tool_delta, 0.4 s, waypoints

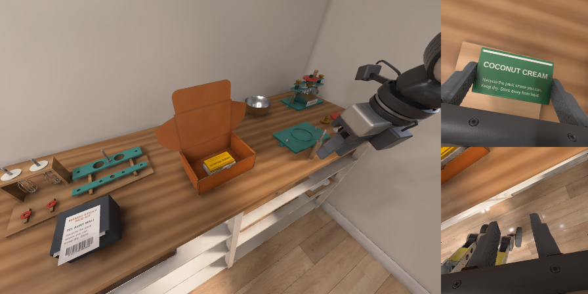R 245 237 249, -14 96 25, 96 7 27, 41. L -783 407 147, -28 81 51, 88 0 48, 94. Base. Head 0 42. Camera 484, 0 67 74, 100 0 0

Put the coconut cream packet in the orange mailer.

R500500500 L494629446501482499498 B500500500
